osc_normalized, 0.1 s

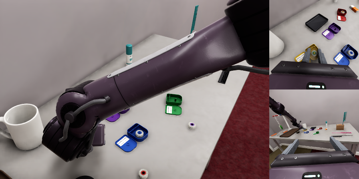R 327 -64 218, 39 91 -13, 91 -41 -12, 110. L 423 671 24, 68 -10 -73, -14 -99 0, 24. Camera -5 635 477, 79 -17 -59, -20 -98 1

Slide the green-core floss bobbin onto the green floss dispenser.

[0.000, 0.000, 0.000, 0.000, 0.000, 0.000, -1.00, -0.001, -0.002, 0.000, 0.000, 0.000, 0.000, 0.65]
